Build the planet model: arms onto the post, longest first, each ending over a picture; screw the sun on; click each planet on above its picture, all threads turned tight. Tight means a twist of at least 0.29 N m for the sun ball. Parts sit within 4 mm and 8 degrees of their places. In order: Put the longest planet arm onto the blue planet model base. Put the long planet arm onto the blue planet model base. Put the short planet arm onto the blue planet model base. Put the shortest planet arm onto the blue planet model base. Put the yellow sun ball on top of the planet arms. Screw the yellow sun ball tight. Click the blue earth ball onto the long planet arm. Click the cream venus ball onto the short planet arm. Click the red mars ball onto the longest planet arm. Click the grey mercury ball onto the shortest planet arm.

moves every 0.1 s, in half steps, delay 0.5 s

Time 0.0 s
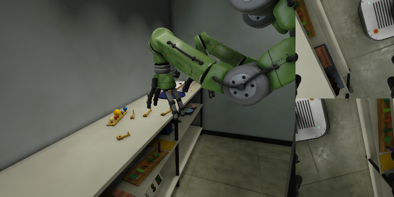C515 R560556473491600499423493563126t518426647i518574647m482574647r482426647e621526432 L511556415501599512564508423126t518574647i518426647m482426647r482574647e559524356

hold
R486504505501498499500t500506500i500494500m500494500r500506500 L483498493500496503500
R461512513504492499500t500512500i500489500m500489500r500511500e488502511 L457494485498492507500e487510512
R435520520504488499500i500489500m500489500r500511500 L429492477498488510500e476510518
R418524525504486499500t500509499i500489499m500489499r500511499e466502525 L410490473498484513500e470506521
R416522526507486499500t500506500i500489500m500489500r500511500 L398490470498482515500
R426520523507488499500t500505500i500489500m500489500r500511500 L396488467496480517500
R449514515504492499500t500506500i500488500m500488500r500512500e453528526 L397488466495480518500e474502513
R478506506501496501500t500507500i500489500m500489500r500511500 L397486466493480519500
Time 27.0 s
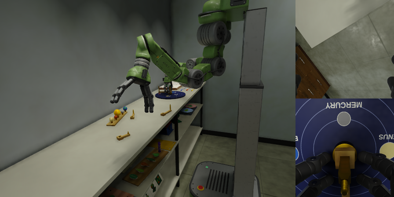C515 R543599683501600500455500411037t518473646i518527647m482525646r482475646e592532624 L481548410474587458581544539126t518574647i518426647m482426647r482574647e551537471

R478436458511488503500
R467462433517482507500
R453480414521476508500
R448498402522472510500
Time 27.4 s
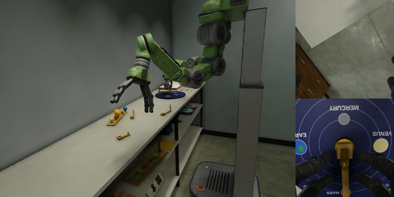C515 R543589683500600500455501411037t518474647i518527647m482526646r482474646e592529623 L481548410474587458581544539126t518574647i518426647m482426647r482574647e551537471

R444504397523470511500
R444508397523470511500
R444508397521470511500
R445508399519470512500
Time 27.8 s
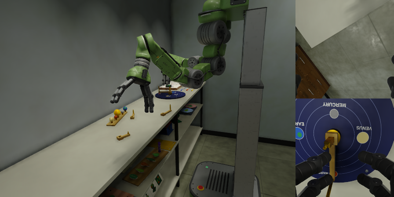C515 R536578671495599512466510406037t518474647i518527647m482526646r482473646e594529611 L481548410474587458581544539126t518574647i518426647m482426647r482574647e551537471

R445508399516470512500
R445508399512470511500
R447508398509470508500
R450508395507468507500
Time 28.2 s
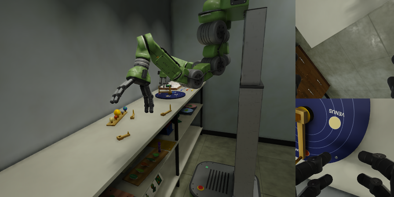C515 R525578653485596525483522404037t518474647i518527647m482526646r482473646e598536600 L481548410474587458581544539126t518574647i518426647m482426647r482574647e551537471

R457508394505468506500
R464506393501468504500
R473508391499468501500
R484506389496468498500
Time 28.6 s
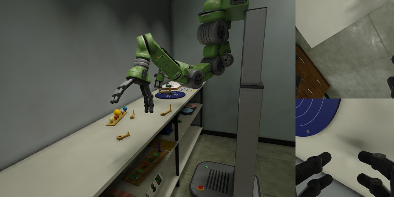C515 R511580629471591531503534406037t518474647i518527647m482526646r482473646e601542588 L481548410474587458581544539126t518574647i518426647m482426647r482574647e551537471

R497506388495468494500
R508504386494468490500
R520506386494468487500
R531504390495470486500
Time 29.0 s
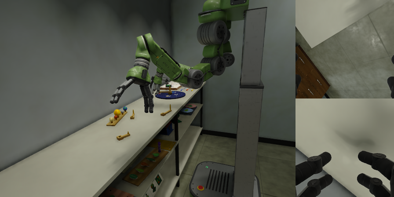C515 R502582607463589526524536410037t518474647i518527647m482526646r482473646e601544583 L481548410474587458581544539126t518574647i518426647m482426647r482574647e551537471

R540506392495472483500
R547504394496472480500
R554508398497474479500
R560514404497476479500
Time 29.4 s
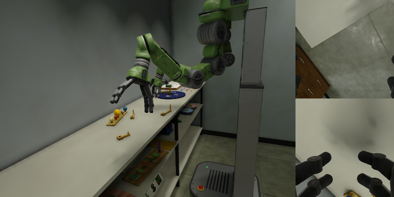C515 R502583586463592516543532415037t518474647i518527647m482526646r482473646e601543579 L481548410474587458581544539126t518574647i518426647m482426647r482574647e551537471

R558518414497478481500
R553520427498480483500
R537516448499486487500
R518508476
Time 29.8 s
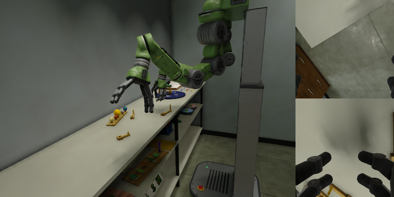C515 R510585563473596508562524426037t518474647i518527647m482526646r482473646e601542574 L481548410474587458581544539126t518574647i518426647m482426647r482574647e551537471

hold
hold
hold
hold
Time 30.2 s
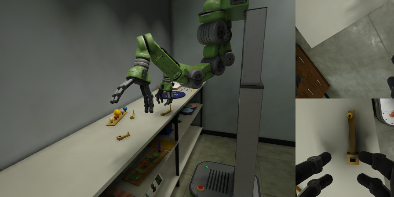C515 R522589545485599504576514436037t518474647i518527647m482526646r482473646e602541570 L481548410474587458581544539126t518574647i518426647m482426647r482574647e551537471

R496528504496500490500
R490556506494500478500
R488566508494498478500
R493556507497498487500
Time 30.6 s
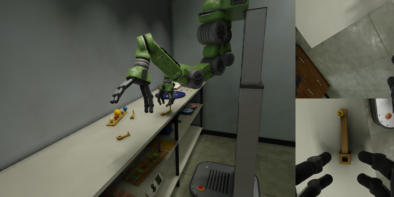C515 R523589544486599503576513437037t518474647i518527647m482526646r482473646e602541570 L481548410474587458581544539126t518574647i518426647m482426647r482574647e551537471

R498546504498500494500
R504532502
R504516499
R503506500
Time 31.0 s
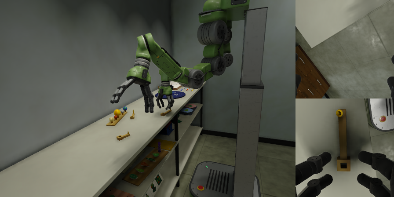C515 R521598545497600500577502437037t518474647i518527647m482526646r482473646e596541569 L481548410474587458581544539126t518574647i518426647m482426647r482574647e551537471

hold
R501498501
Rt500503500i500497500m500498500r500502500
R503500500t500509500i500492500m500492500r500508500
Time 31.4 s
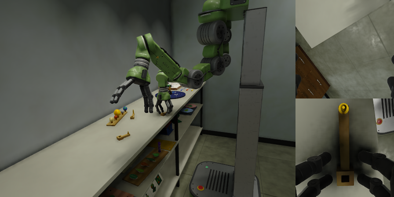C515 R521606545500600499577499437037t518474647i518527647m482526646r482473646e594543569 L481548410474587458581544539126t518574647i518426647m482426647r482574647e551537471

R501502501503500500500t500512500i500488500m500488500r500512500
Rt500501500i500498500m500498500r500502500
Rt500509496i500486495m500487495r500513495
Rt500518491i500473486m500472486r500528486
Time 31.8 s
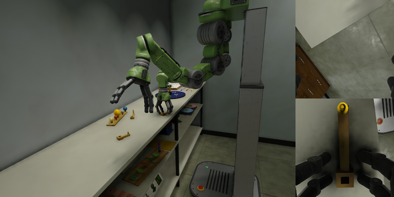C515 R520606545500600499577500437036t518474647i518526647m482526646r482474646e594543569 L481548410474587458581544539126t518574647i518426647m482426647r482574647e551537471

Rt500529485i500461476m500459476r500541476
Rt500527483i500463474m500455470r500545470
Rt500526484i500464475m500456471r500544471
Ri500465476m500457472r500543472
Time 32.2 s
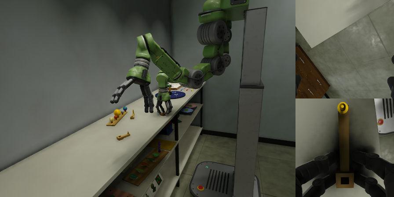C515 R520606545500600501577500437020t518482647i518519647m482520647r482479647e594543569 L481548410474587458581544539126t518574647i518426647m482426647r482574647e551537471

Rt500524486i500465477m500457473r500543473
hold
R503496500
R503484500
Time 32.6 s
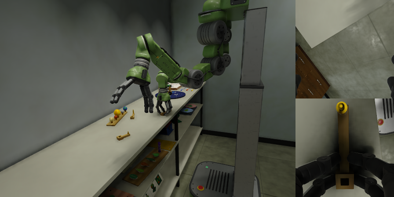C515 R520606545500600501577500437006t518489644i518511643m482517645r482482645e594543569 L481548410474587458581544539126t518574647i518426647m482426647r482574647e551537471

R503468503
R502448509
R504434520500498500500
R508422539
R509422559499498499500
R512434580499496499500i500466478m500458473r500542473
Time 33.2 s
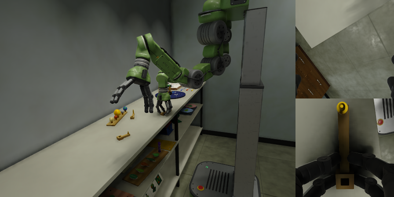C515 R520604545500600501578501437006t518489644i518511643m482518645r482482645e594542569 L481548410474587458581544539126t518574647i518426647m482426647r482574647e551537471

R514450594
R515468607501496499500
R515482613501496499500
R516492614501494499500
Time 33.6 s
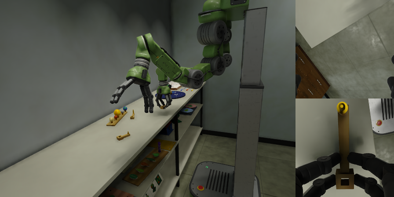C515 R521593549499600500578501438006t518489644i518511643m482518645r482482645e595539570 L481548410474587458581544539126t518574647i518426647m482426647r482574647e551537471

R517494616
R517494616501496499500e507502529
R520492616501494499500
R521492615503494500500
